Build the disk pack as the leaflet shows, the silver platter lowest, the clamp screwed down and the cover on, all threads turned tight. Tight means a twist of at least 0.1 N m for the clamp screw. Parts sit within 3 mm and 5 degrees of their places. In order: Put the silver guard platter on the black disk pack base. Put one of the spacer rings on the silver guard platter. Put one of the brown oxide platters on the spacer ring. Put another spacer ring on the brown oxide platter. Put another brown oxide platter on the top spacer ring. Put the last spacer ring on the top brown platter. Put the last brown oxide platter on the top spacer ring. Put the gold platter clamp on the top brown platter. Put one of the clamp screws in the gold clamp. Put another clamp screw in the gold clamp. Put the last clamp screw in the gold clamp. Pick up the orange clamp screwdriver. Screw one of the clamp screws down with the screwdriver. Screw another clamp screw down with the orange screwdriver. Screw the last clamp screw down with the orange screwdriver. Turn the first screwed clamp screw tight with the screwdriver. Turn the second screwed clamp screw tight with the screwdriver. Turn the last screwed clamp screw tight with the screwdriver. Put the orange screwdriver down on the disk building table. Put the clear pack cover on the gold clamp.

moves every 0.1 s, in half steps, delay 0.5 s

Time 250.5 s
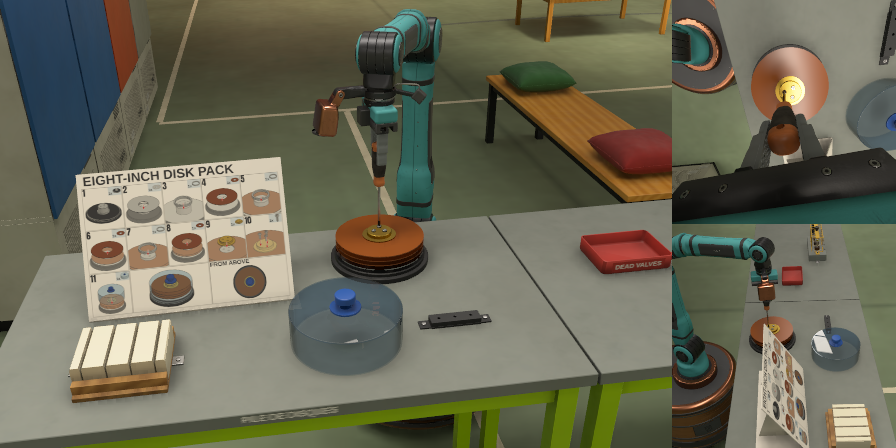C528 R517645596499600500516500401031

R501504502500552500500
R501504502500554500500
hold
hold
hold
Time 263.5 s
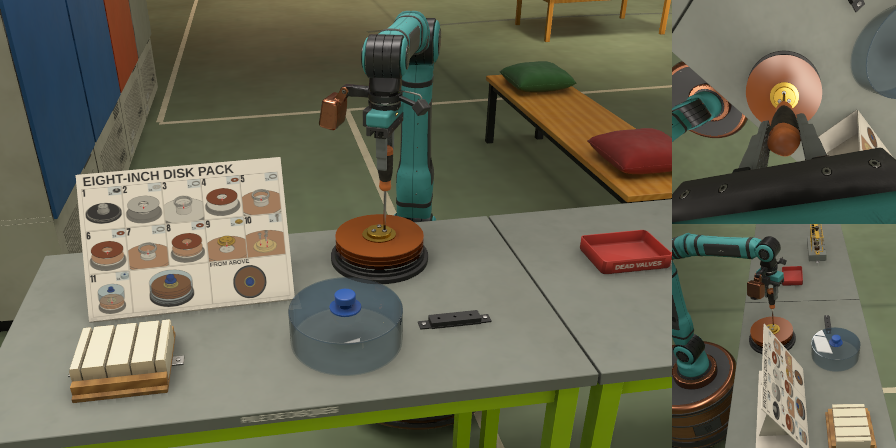C528 R520645590500600500461500408033

hold
R501494502500486500500
R499490503500464500500
R498488504500446500500
R493488504498440501500
R486492503498440501500
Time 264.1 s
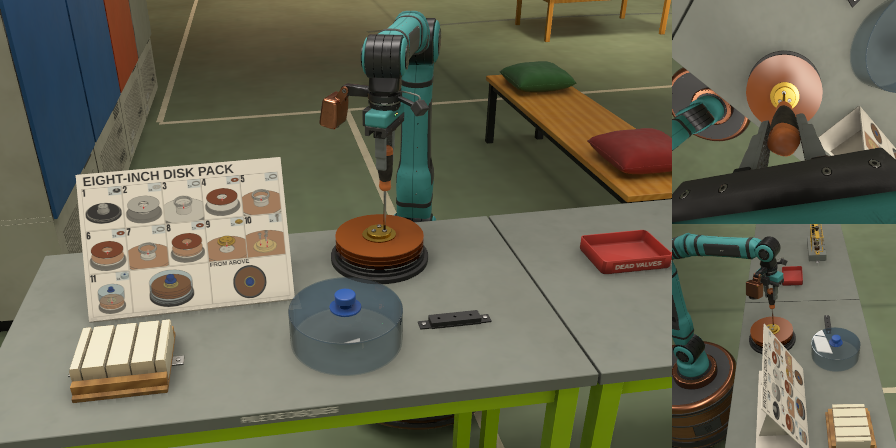C528 R520645590500600500459500409033

R480494502500440500500
R476496502500440500500
R476496502500440500500
R479498503500440500500
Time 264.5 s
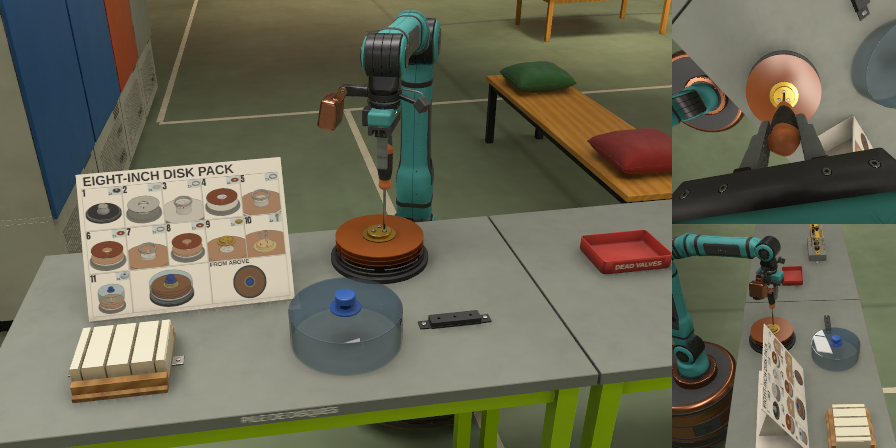C528 R519644590500600500485500401033

R484498504500442500500
R490506503500450500500
R497512502498460501500
R501512502498480501500
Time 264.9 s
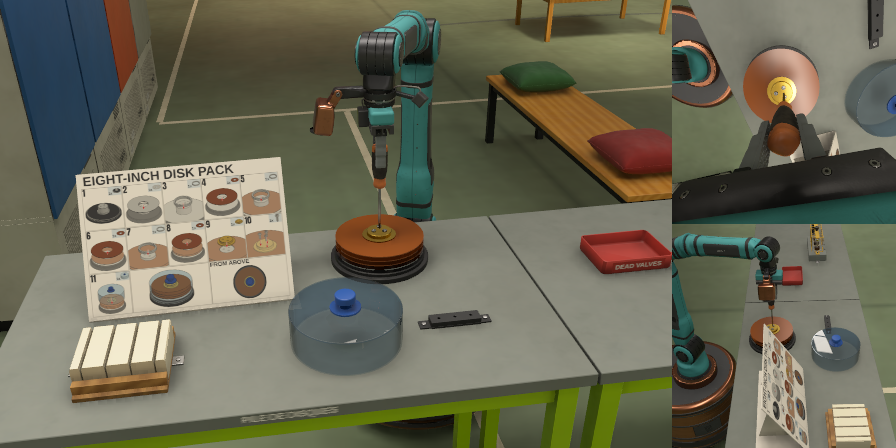C528 R516644590500600500515500401033

R501506502500498500500
R501504502499514498500
R501502502499522498500
R501504502500524500500
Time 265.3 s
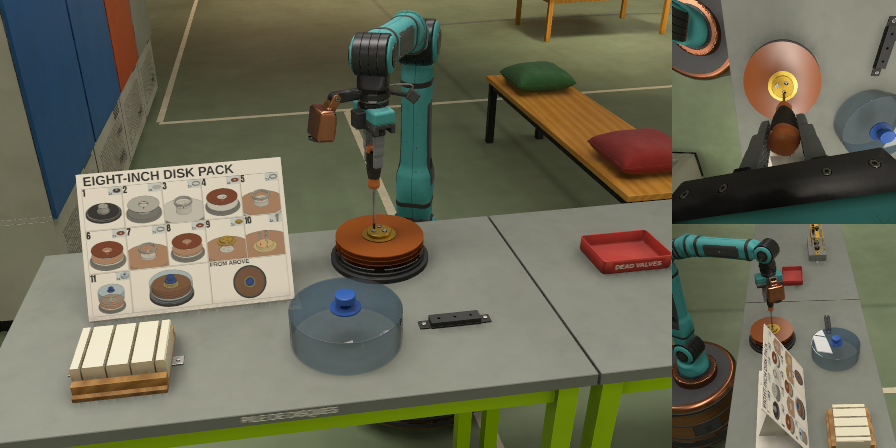C528 R513645591500600500546500411033

R501504502500524500500
R501504502500518500500
hold
hold
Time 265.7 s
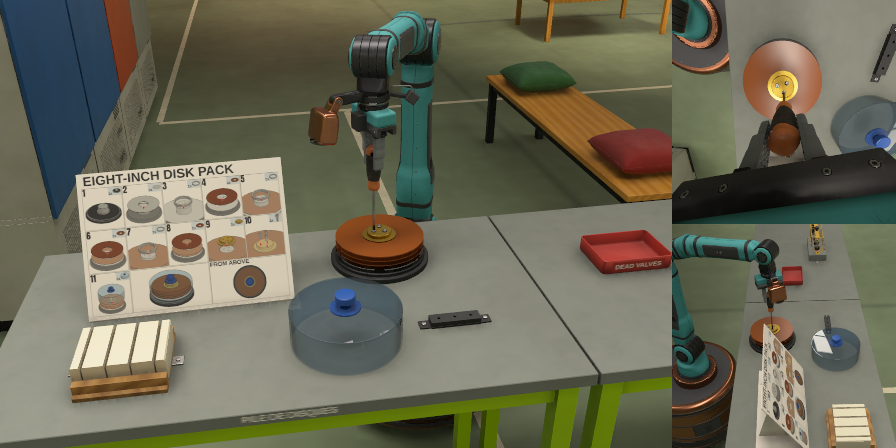C528 R513645591500600500542500409033

hold
hold
R501504502500528500500
R501504502500552500500
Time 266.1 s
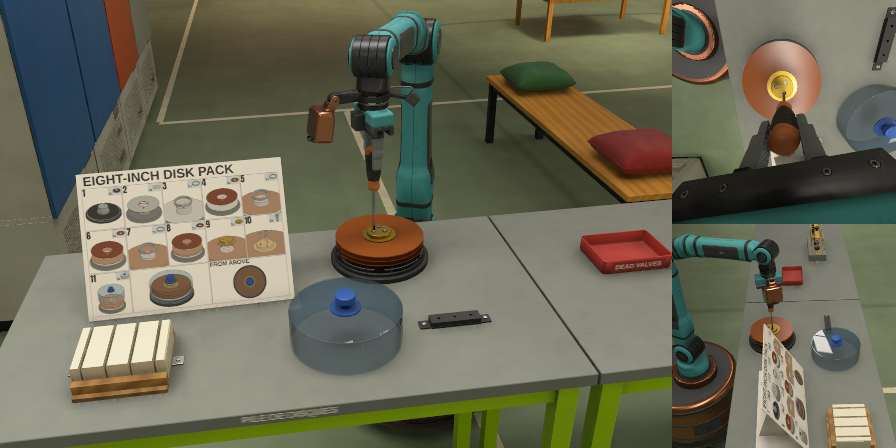C528 R513645591500600500532500405033

R501504502500552500500
hold
hold
hold
hold
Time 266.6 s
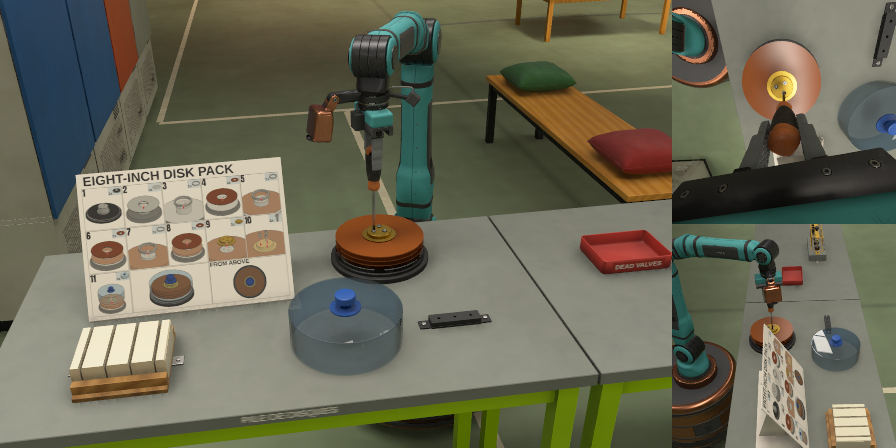C528 R513645591500600500521500402033

R501504502500528500500
R501504502500552500500
R501504502500552500500
hold
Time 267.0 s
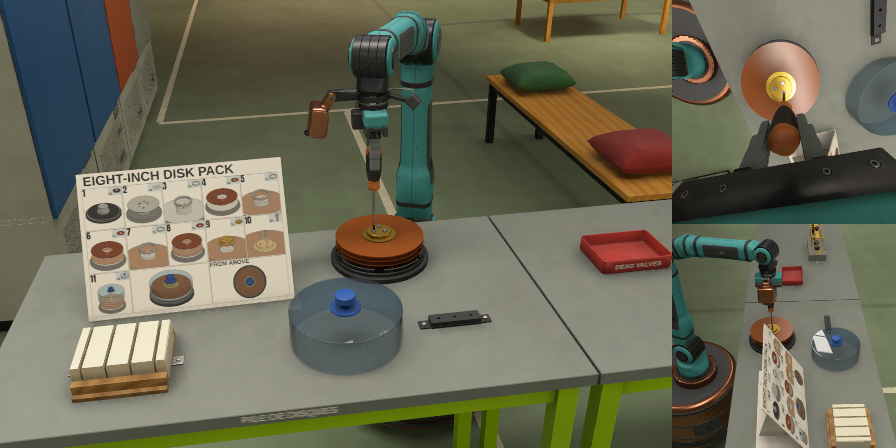C528 R513645591500600500508500400033

hold
hold
hold
R501504502500530500500
R501504502500552500500
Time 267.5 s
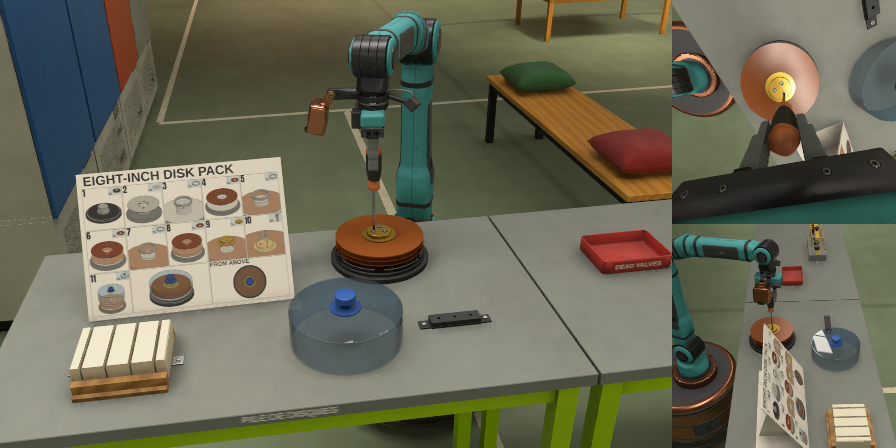C528 R513645591500600500486500401033

R501504502500552500500
hold
R501504502500514500500
hold
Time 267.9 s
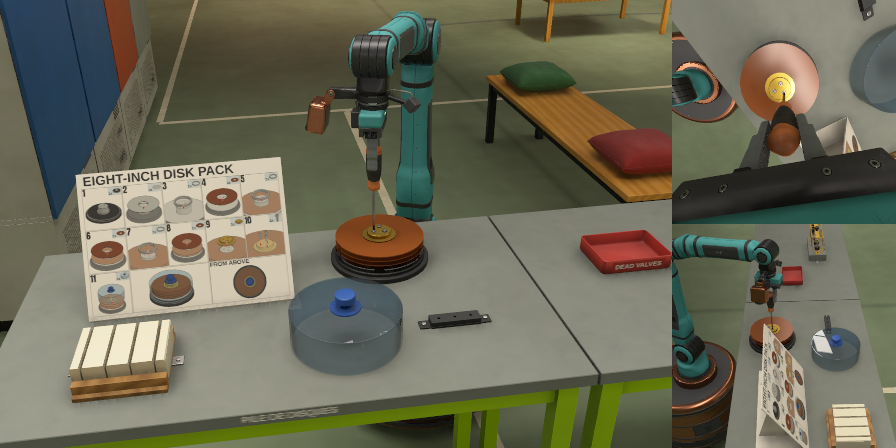C528 R513645591500600500482500402033

hold
hold
R501504502499530498500
R501504502499552498500
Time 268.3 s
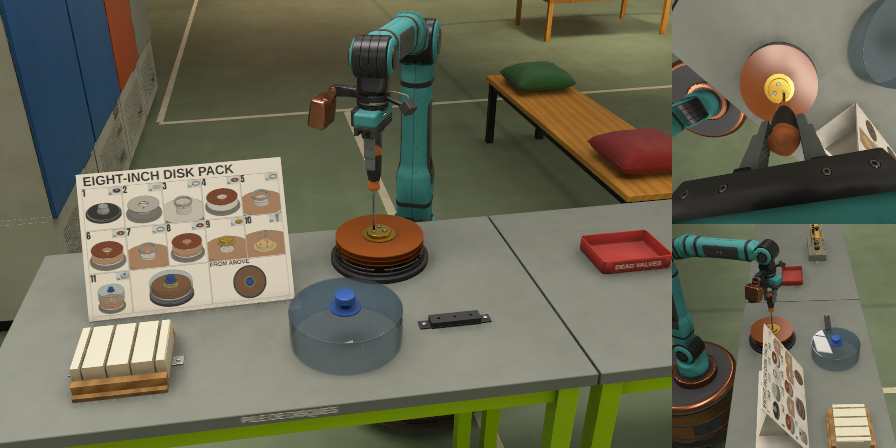C528 R513645591500600500461500408033

R501504502499552498500
hold
R501504502500514500500
hold
hold
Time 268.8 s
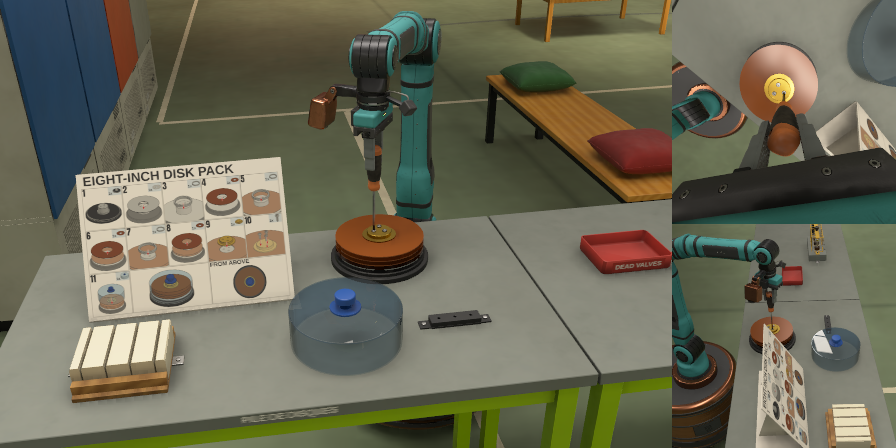C528 R513645591500600500455500411033

hold
R501504502500532500500
R501504502500554500500
R501504502500554500500
